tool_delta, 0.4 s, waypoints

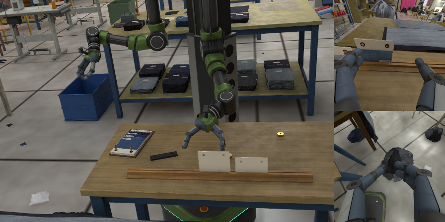R -504 637 1817, -47 74 -47, -70 0 71, 24, tips 0 -21 145, 12 20 147, -12 20 147. L 49 717 1166, -21 29 -93, -98 1 22, 117, tips 0 68 145, 12 -66 147, -12 -67 147. Base. Camera 1670, -5 44 90, 99 12 0

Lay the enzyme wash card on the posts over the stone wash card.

R500500500500500500501t500499500i500500500m500500500 L502462518503533499499t500501500i500501500m500500500 B499501500
